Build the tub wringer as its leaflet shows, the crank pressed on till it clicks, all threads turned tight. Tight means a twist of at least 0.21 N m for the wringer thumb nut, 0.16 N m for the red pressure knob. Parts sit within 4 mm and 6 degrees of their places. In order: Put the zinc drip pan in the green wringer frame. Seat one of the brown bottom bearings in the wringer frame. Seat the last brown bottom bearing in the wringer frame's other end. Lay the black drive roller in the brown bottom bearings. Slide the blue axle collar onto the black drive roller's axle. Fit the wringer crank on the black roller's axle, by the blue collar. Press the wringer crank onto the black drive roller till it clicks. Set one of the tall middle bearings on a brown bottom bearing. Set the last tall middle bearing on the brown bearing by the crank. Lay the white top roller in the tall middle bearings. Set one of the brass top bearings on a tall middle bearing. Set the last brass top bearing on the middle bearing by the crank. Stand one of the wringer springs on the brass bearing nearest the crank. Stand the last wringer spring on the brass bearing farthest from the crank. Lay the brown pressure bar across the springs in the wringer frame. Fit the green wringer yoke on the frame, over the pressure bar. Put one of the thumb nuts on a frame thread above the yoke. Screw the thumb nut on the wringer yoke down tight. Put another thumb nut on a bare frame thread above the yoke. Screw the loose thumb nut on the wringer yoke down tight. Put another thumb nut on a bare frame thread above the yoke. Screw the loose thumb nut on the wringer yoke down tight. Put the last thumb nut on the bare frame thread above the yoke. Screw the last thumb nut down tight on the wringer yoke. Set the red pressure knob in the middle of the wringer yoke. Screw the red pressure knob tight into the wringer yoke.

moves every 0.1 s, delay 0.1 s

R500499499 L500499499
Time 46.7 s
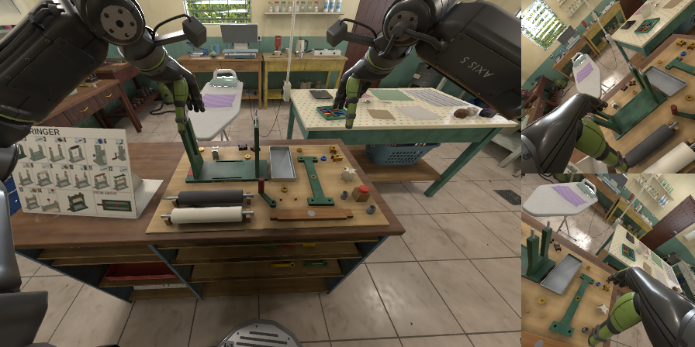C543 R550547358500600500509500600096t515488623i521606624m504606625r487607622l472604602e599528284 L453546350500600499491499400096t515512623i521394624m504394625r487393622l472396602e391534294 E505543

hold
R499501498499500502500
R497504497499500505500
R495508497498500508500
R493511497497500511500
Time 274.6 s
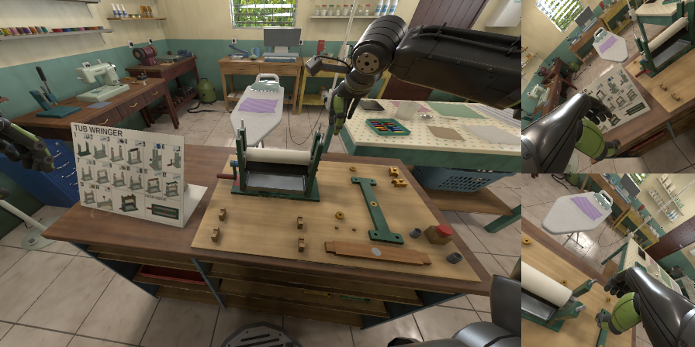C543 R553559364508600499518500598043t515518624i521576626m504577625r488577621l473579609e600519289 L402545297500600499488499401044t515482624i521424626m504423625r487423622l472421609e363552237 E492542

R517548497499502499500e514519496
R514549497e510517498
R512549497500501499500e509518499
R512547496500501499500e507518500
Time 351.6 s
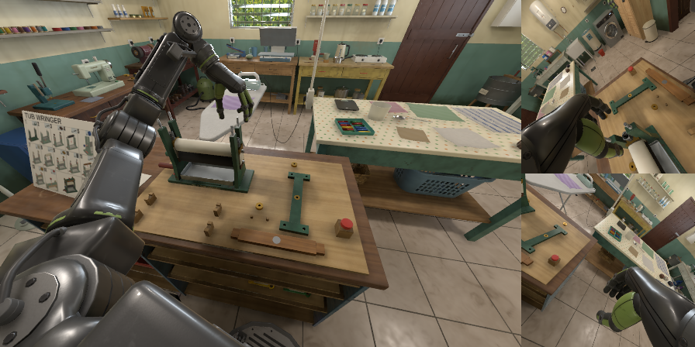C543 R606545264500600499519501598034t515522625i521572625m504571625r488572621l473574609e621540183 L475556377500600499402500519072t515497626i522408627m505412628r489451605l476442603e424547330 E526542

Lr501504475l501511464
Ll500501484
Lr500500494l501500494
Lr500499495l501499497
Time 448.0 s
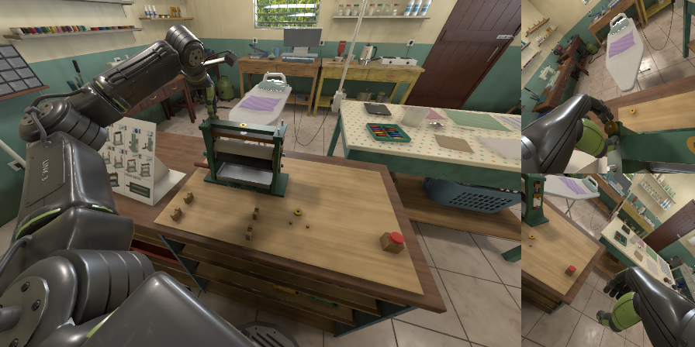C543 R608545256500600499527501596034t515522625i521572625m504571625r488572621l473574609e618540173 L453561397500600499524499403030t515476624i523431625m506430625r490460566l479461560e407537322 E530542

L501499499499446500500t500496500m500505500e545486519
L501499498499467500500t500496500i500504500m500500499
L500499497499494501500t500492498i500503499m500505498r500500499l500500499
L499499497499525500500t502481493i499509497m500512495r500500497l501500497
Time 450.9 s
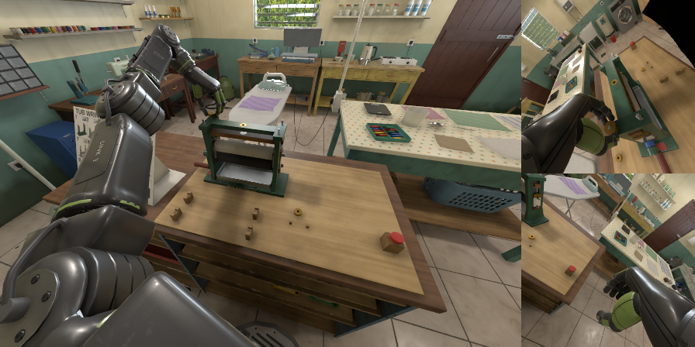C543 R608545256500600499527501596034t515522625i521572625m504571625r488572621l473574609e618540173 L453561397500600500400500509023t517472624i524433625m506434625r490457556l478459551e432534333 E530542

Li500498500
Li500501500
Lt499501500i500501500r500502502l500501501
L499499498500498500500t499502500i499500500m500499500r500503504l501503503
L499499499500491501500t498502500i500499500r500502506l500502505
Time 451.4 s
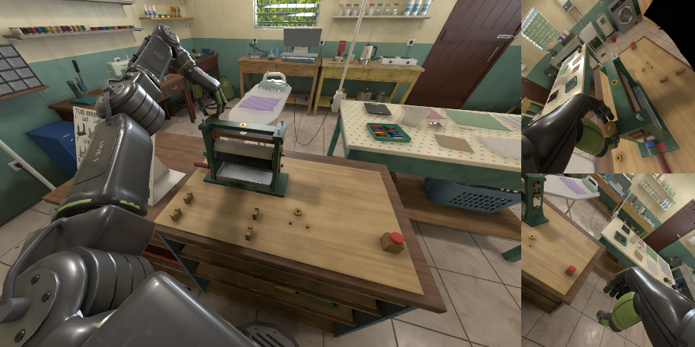C543 R608545256500600499527501596034t515522625i521572625m504571625r488572621l473574609e618540173 L453561397500600499400500509028t517474624i524432625m506431625r490457556l478459551e432534333 E530542

L499499499500484500500
L499499498500481500500r500500502l500500502e464508488
L499498497500481499500r500500502l501500502
L500498498500482499500r500500502
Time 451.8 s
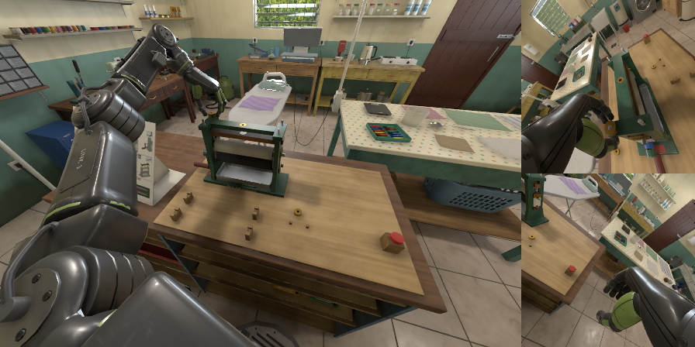C543 R608545256500600499527501596034t515522625i521572625m504571625r488572621l473574609e618540173 L453562397499600499401498489030t515476624i524431625m506430625r490460562l478461556e419537329 E530542

L501499499500478500500r500500502
L501499499501466500500r500500502l500500502
L500498498501454500500r500500502
L499497497501450499500r500500502l500500502
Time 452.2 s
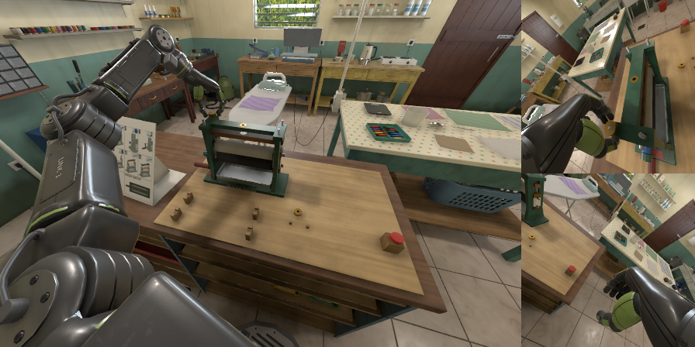C543 R608545256500600499527501596034t515522625i521572625m504571625r488572621l473574609e618540173 L453562397498600499411498454030t515476624i524431625m506430625r490460564l479461558e408540324 E530542

L501498497500450499500e486498488
L502499498500449499500
L502499499500447500500
L502499500500445500500
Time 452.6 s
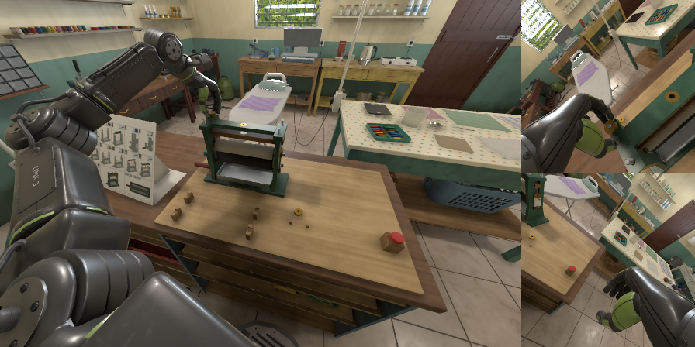C543 R608545256500600499527501596034t515522625i521572625m504571625r488572621l473574609e618540173 L453561397499600499467499406030t515476624i524431625m506430625r490460566l479461560e401540319 E530542

L502499500500445500500
L501499499500444500500e534482518
L501499499499445501500t500498500i500501500m500502500
L500498499499460501500t500496500i500504500m500505500
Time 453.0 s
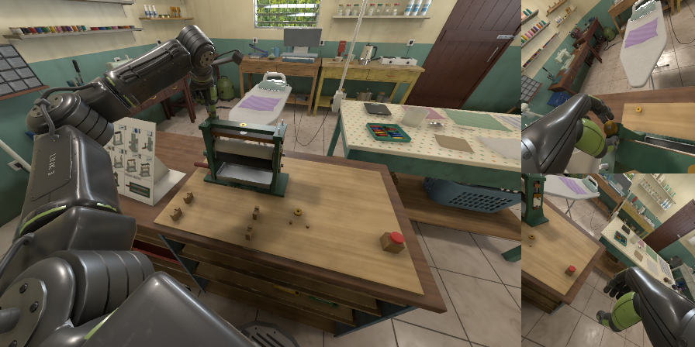C543 R608545256500600499527501596034t515522625i521572625m504571625r488572621l473574609e618540173 L453561397500600500546500411030t515476624i524431625m506430625r490460566l479461560e410535324 E530542

L500500498499482501500t500496500
Lt500496500i500504500m501500500
Lt500496500i500502500
L500499498500500500500t500499500i499500500m500502500
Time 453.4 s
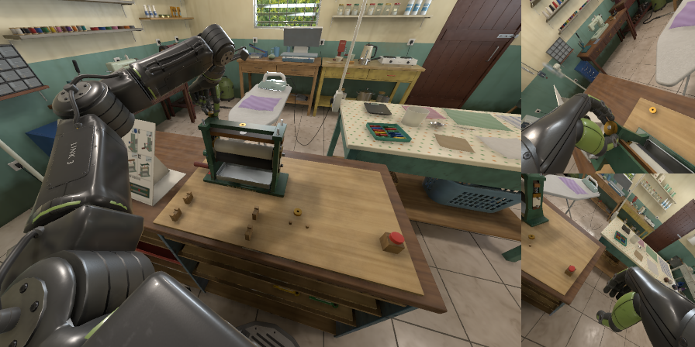C543 R608545256500600499527501596034t515522625i521572625m504571625r488572621l473574609e618540173 L453561397499600499574500433023t515472624i524434625m506433626r490460566l479461560e418532328 E530542

Lt501486496i498508498m499509497r500500499l500500499
Lt502473489i498515495m499515494r500500497l501500497
Lt503472489i498516495m499515494
L500499499500515500500t503479492i498512496m500511496r500500497l501499497
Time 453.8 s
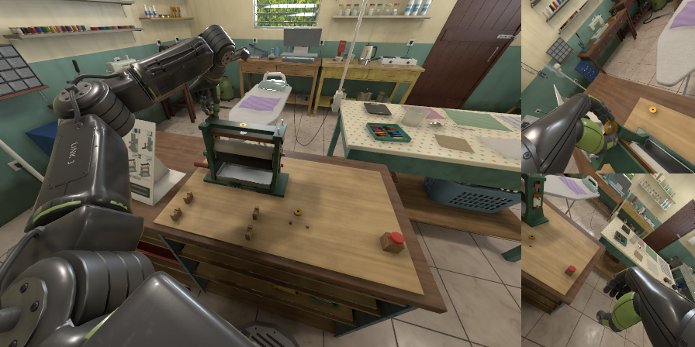C543 R608545256500600499527501596034t515522625i521572625m504571625r488572621l473574609e618540173 L453561397499600499574500433019t515469624i524435625m506435625r490460565l479461558e419532328 E530542

L499499499500536499500t503480493m500510496r500500497l501500497
L499499498500548499500l500500498
L499499498500551500500t502482494r500500497l500500498e467512482
L499499499500552500500t501480493i498513496l500500498
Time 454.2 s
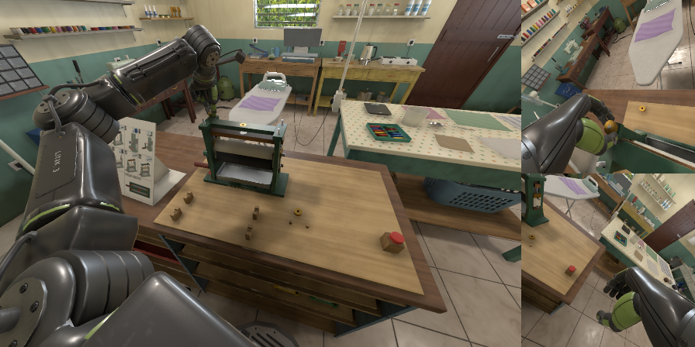C543 R608545256500600499527501596034t515522625i521572625m504571625r488572621l473574609e618540173 L453561397499600499539499408019t516469624i524435625m506435625r490460561l479461555e409536324 E530542

L500498499500552500500t501477491i498514495m500511495r500499497l500499498
L500498499500552499500t502474489i498515495m500512495l500499498
L499499499500551499500
L499498499500551500500r499499498l500499499
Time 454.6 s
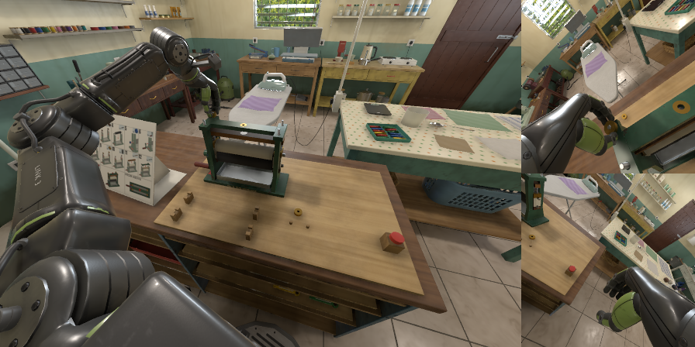C543 R608545256500600499527501596034t515522625i521572625m504571625r488572621l473574609e618540173 L453562397499600498464498407019t515469624i524435625m506436625r490459558l479460552e401540319 E530542

L500498499500551500500t502474490e518495512
L501498499501537499500m499512495l500499499
L501498499501517499500t501475490r500498499
Li498513496m499510496
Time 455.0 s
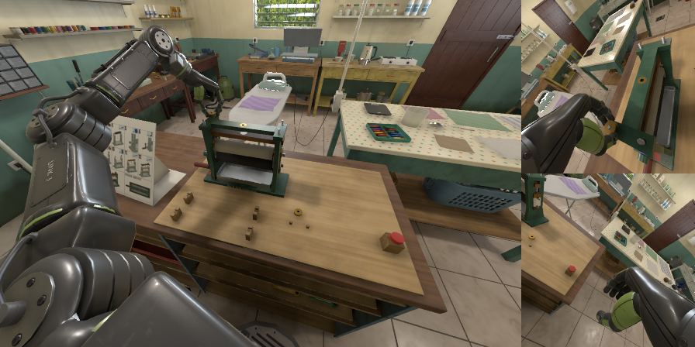C543 R608545256500600499527501596034t515522625i521572625m504571625r488572621l473574609e618540173 L453562397500600499413499450019t516469624i524435625m506436624r490458556l478459551e407540323 E530542

Lt501476491
Lt500478492i498512496m500509497
L501499499500510501500t500483494i498510497m501507498
L501499499500524501500t500480493i498511497m501508497
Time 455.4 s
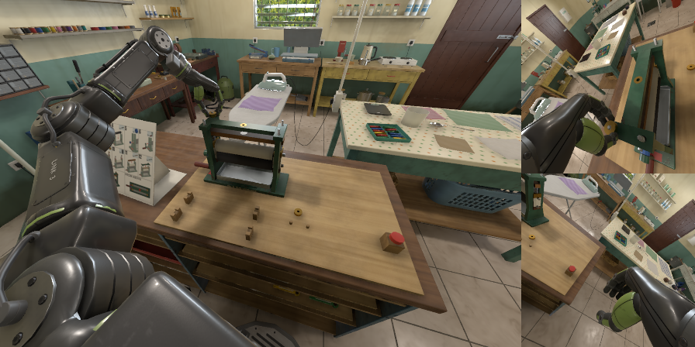C543 R608545256500600499527501596034t515522625i521572625m504571625r488572621l473574609e618540173 L453562397500600499412499453018t516469624i524435625m505436625r490457556l478458551e407540323 E530542

L501500499500531500500t500478492i498512496m500509496
L501500499500530500500t500477492i498513496m500510496
L501500499500525500500t500476491
L501500498500515500500t500475491
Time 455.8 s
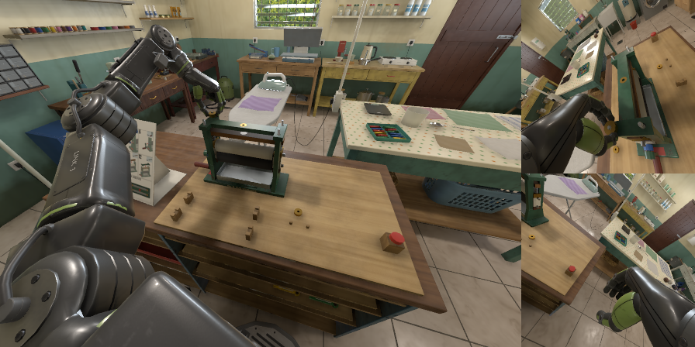C543 R608545256500600499527501596034t515522625i521572625m504571625r488572621l473574609e618540173 L453562397500600499400500490019t516470624i524435625m506436625r490457556l478458551e420537330 E530542

hold
L500499498500501501500
hold
Lt500484495i499508498m500506498
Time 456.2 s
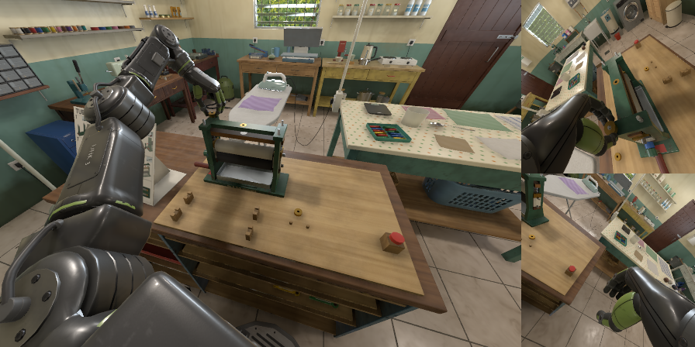C543 R608545256500600499527501596034t515522625i521572625m504571625r488572621l473574609e618540173 L453562397500600499400500504019t515470624i523436625m506436625r490457556l478458551e426535332 E530542

Lt500496499i500502499m500502499
L500499499500497500500t500502500i500499500m500499500
L500499499500486501500t500503500i500496500m500496500
L500498498500477500500t500503500i500496500m500496500e461507485
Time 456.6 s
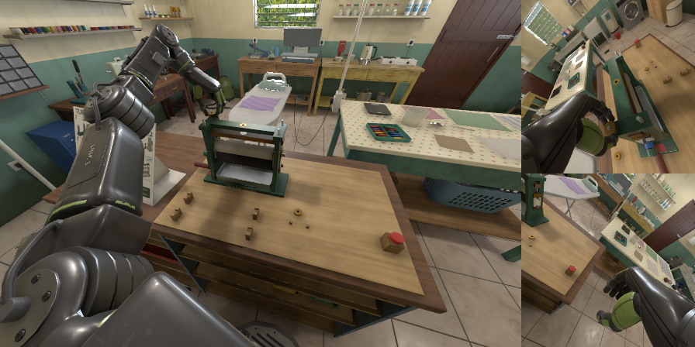C543 R608545256500600499527501596034t515522625i521572625m504571625r488572621l473574609e618540173 L453562397500600499400500502021t515472624i524435625m506436625r490457556l478458551e425535331 E530542

L499498497500473499500
L499498497500466500500i500499500
L500499498501457500500t500501500m500499500r500502502l500501502
L501499498501452500500i500499500m500499500r500501504l500501503
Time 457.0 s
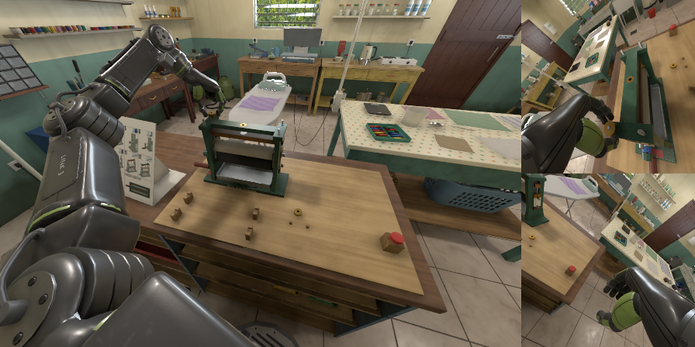C543 R608545256500600499527501596034t515522625i521572625m504571625r488572621l473574609e618540173 L453562397499600498408498462028t515475624i524431625m506432625r490457556l478458551e410539325 E530542

L501498498500450499500t500501500m500499500r500501503
L502498498500450499500
L502499498500450500500r500503504l501502503e500492498
L501498499500450500500r500502504l501502503
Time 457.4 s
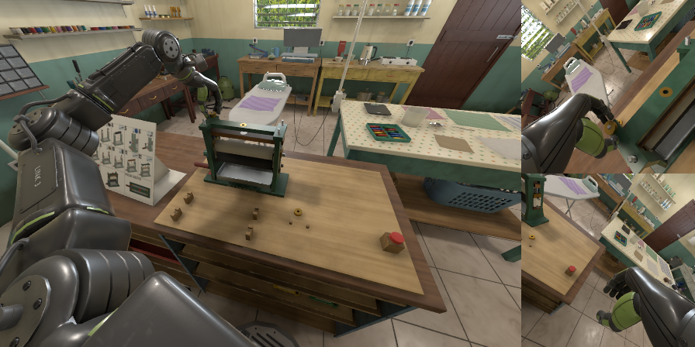C543 R608545256500600499527501596034t515522625i521572625m504571625r488572621l473574609e618540173 L453562396499600498456498410030t515476624i524431625m506431625r490458559l478459554e401541319 E530542

L501498499500450500500r500501506l501501505
L501499499501462500500t500496500i500504500
L500499499501482501500m500499500
L499499499
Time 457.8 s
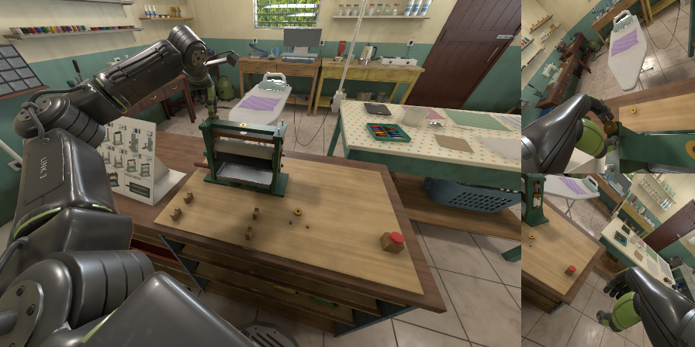C543 R608545256500600499527501596034t515522625i521572625m504571625r488572621l473574609e618540173 L453561396500600500522500402029t515475624i524431625m506431625r490460565l479461559e406536322 E530542

L499499499499500500500t500497500i500504500
Lt500497500
Lt500497500i500499500
Lt500495498i499503499m500503499
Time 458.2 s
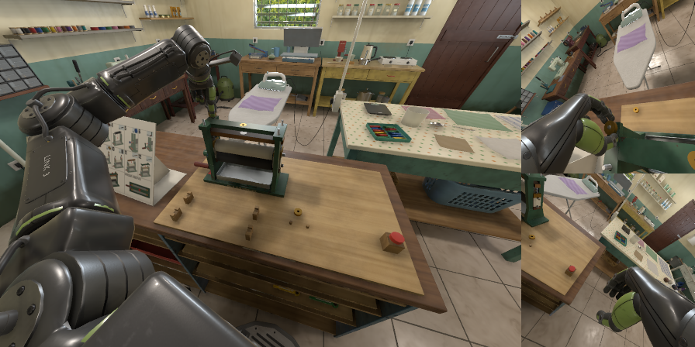C543 R608545256500600499527501596034t515522625i521572625m504571625r488572621l473574609e618540173 L453561396499600499526500403024t515471624i524435625m506430625r490460566l479461559e407536322 E530542

Lt502483494i498509497m500509497r500499498l500499498
Lt503473489i498516495m500514495r500500497l501500497
L499499499t503471488i498518494m500513495r500500497l501500497
L499499499500515500500t502475490i498515495m500511496r500500497l501500498
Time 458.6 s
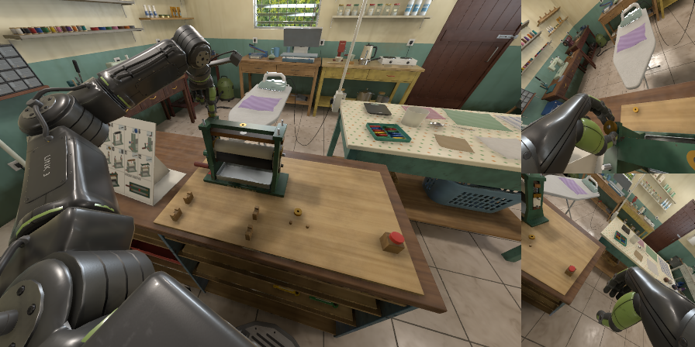C543 R608545256500600499527501596034t515522625i521572625m504571625r488572621l473574609e618540173 L453561396499600499526499403018t516468623i524436625m506434624r490460564l479461557e407536322 E530542

L499499498500539500500t502473489i497515495m499511496r500500497l500500498
L498499498500552500500t503475490i497514496r500500497l500500498
L498499499500553499500t503474489i497515495r500500497l500500498
L498499500500544499500t503470487i497518494m500513495r500499497l500499498
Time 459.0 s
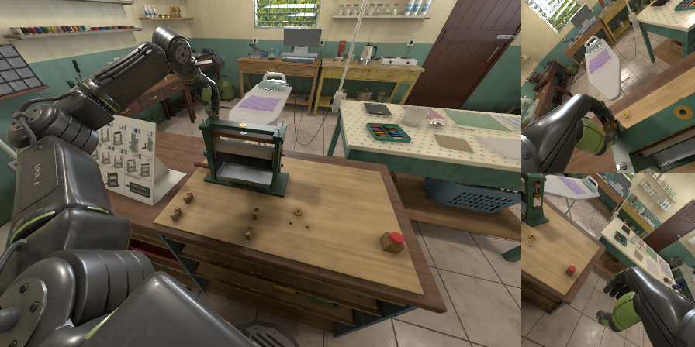C543 R608545256500600499527501596034t515522625i521572625m504571625r488572621l473574609e618540173 L453561396499600499470498405018t517468623i524435625m505434624r490460560l479461554e402539319 E530542

L500499500501524499500t501471487m500512495l500499498e500499500
Lt498472488i498518494m500510496r500499498l500499498
L500498499500501500500i499517494m500508497
Lt496473489m501508497r499499499l500499499
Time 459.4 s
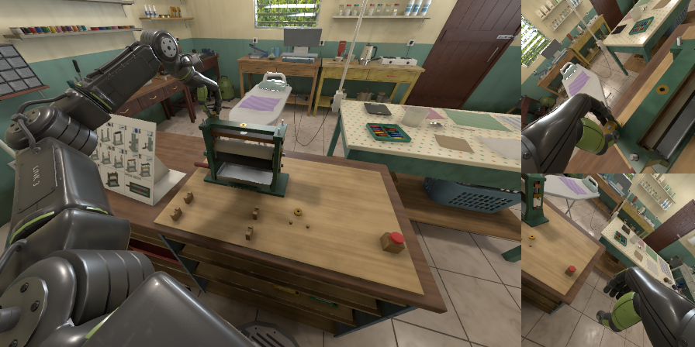C543 R608545256500600499527501596034t515522625i521572625m504571625r488572621l473574609e618540173 L453561397500600499443499418017t520468623i523435625m505436624r490459557l479459552e401540319 E530542

Lt495474489i498516494r499499499
Lt495475490i497515495m501508497
L500499499500501500500t495477491i497513496m501508497r500499499
L500499499500512500500m501507497
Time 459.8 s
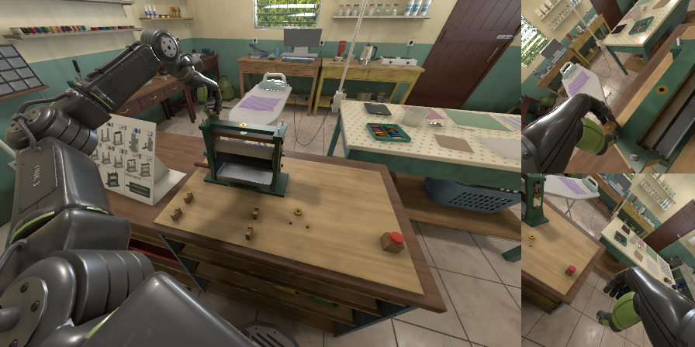C543 R608545256500600499527501596034t515522625i521572625m504571625r488572621l473574609e618540173 L453561396499600499443499418017t518468623i524436625m505435624r490458556l478459551e401540319 E530542

L500500500500526500500t495477491
L500500500500534500500t495478492
L500500500500535500500t494478492i498511496
L500500500500524500500
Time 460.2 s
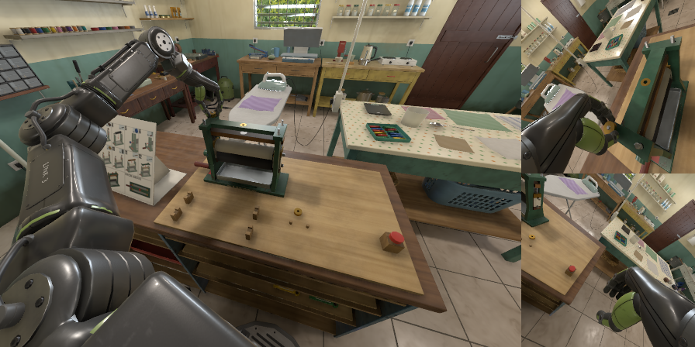C543 R608545256500600499527501596034t515522625i521572625m504571625r488572621l473574609e618540174 L453561396499600499417499445017t519468624i524438625m506433624r490457556l478459551e404540322 E530542

L499500502500510500500t493478491i499507497
hold
Lt492479492m499509497
Lt494482493i499506498m500508497
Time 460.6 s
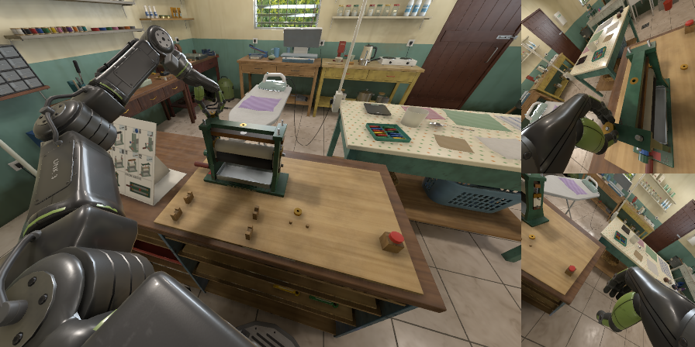C542 R608545256500600499527501596034t515522625i521572625m504571625r488572621l473574609e618540174 L453561396499600499409499458015t519467624i524440624m506434624r490457556l478459551e408539325 E530542

Lt497492498i500503500m500503499
Lt500501500i500499500m500499500
Lt500503500i500497500m500497500
hold
hold
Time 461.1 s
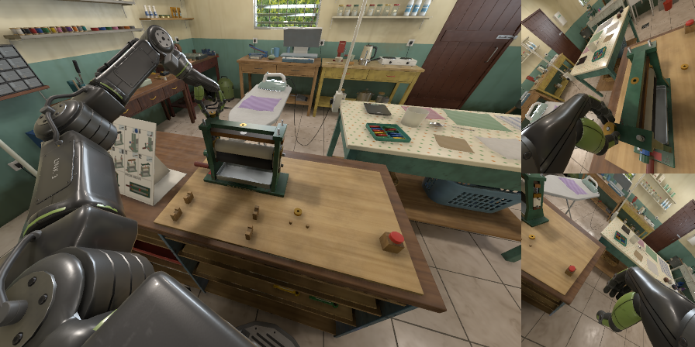C543 R608545256500600499527501596034t515522625i521572625m504571625r488572621l473574609e618540173 L453561397499600499409499458021t520471624i524437624m506432624r490457556l478459551e408539324 E530542

Lm500503500
hold
hold
Lt498500500i500499500m500499500
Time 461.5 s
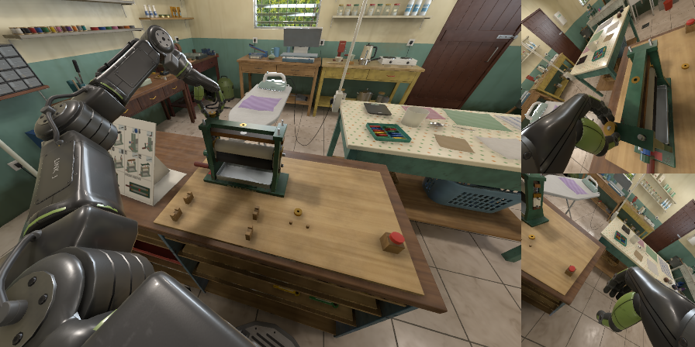C543 R608545256500600499527501596034t515522625i521572625m504571625r488572621l473574609e618540173 L453562397499600499409499458022t519472624i524436624m506433624r490457556l478459551e408539324 E530542

Li499498500
Lt499500499i500499500
hold
L500499499500492500500
L500499499500472500500
L499498498500456500500e477501483
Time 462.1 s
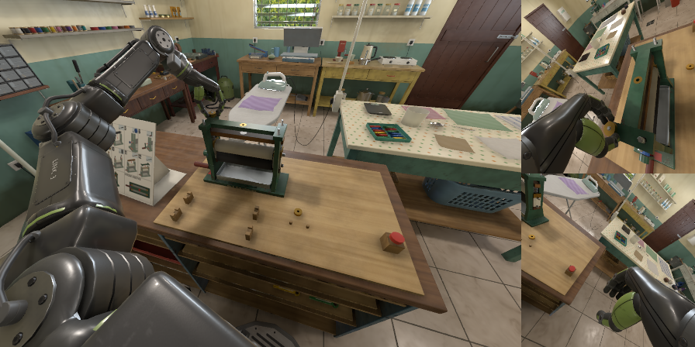C543 R608545256500600499527501596034t515522625i521572625m504571625r488572621l473574609e618540173 L453562397499600498414498449024t518473623i524435624m506432624r490457556l478459551e408540323 E530542

L500498497501450500500t500498500
L501498498501448500500
L502499500500448500500t501500501
L501499500500456500500t497499501i500497501m500498501r500502510l501502509
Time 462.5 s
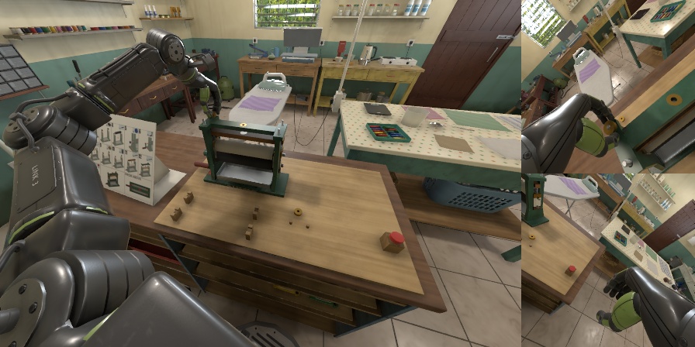C543 R608545256500600499527501596034t515522625i521572625m504571625r488572621l473574609e618540173 L453562397499600499471499404023t518471623i524434625m506432624r490457556l478459551e401540319 E530542

L500499500501475500500
Lt497497501
Lt499496499i499502500m500502500l500500502
Lt501482494i499510497m499509497r500500498l500500498
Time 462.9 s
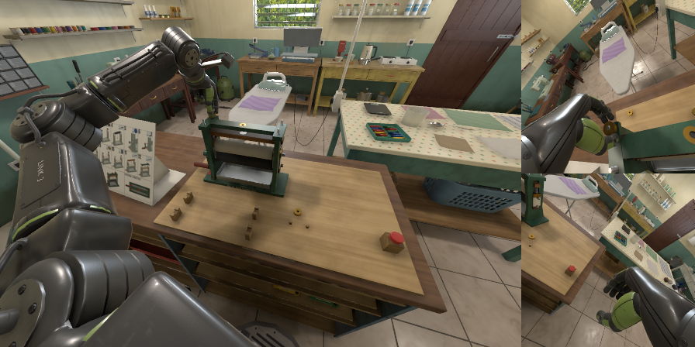C543 R608545256500600499527501596034t515522625i521572625m504571625r488572621l473574609e618540173 L453562397499600500502500400026t516471625i524432625m506430625r490459566l479461560e403538320 E530542

Lt502470487i498516495m499515494r500500497
Lt503466484i498517494m499516493r500500497l501500497
Lt502466485i498517495r500500497l501500497
Lm500516494r500500497
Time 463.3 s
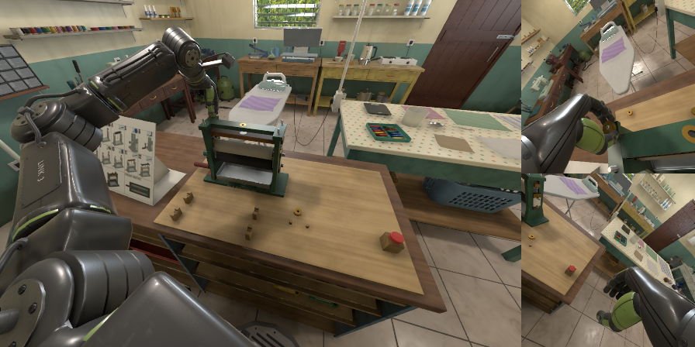C543 R608545256500600499527501596034t515522625i521572625m504571625r488572621l473574609e618540173 L454562397499600499502499400015t519466623i524438624m505434624r490460563l479461557e403538320 E530542

Lt499470486i498512496r500500497l500500498
Lt498473487i497510496m501515494r500500497l500500498
Lt497476490i497509497m501514495l500499498
Lt497478491i498507497m501512495r500499497l500499498
L497499500500505500500t496481492i499507498m500511496l500499498
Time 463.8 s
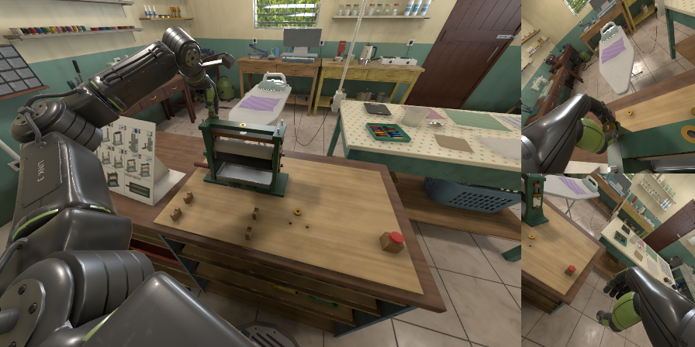C543 R608545256500600499527501596034t515522625i521572625m504571625r488572621l473574609e618540173 L454562397499600499502499400015t519466623i524439624m505434625r490460559l479460554e403538321 E530542

L498499500500516500500t496482493i499506498m500510496l500499498
L498499500500526499500t495483493r500499499
L498499500500530499500l500499499e493502495
L498499499500531500500t492482493m501511496r499498499
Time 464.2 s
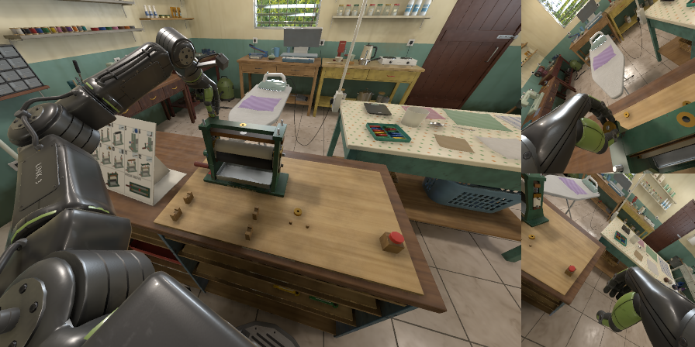C543 R608545256500600499527501596034t515522625i521572625m504571625r488572621l473574609e618540173 L454562397499600499481499402015t521466623i524438624m505434624r490459557l478459551e402539320 E530542

L496499500500531500500t492480492i499505498m501512495
L496499501500526499500i499505498
L495498501501515499500t497479492i499507498m500512496
Lt496481492
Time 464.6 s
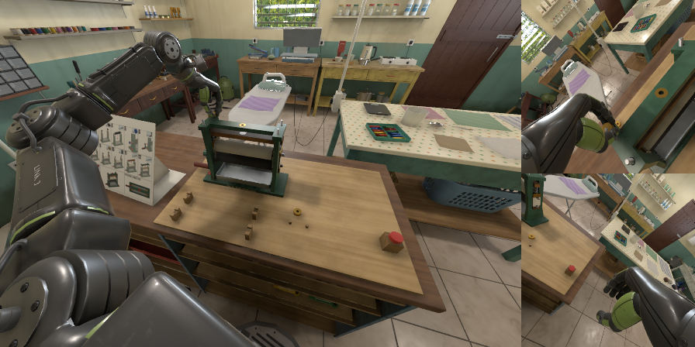C543 R608545256499600499527501596034t515522625i521572625m504571625r488572621l473574609e617540173 L454562396499600498442498418009t522463622i523442623m506434624r490457556l478458551e401540319 E530542

Lt496484493
Lt495490496m499511497
Lt495491497i499502500m500510497
Lt493500500i500497501m500505498r500501502l500501501
L494500502t492512502i501490502m500499499r500502507l501502506
Lt491518503i501487502m500496500r500502506l501502505
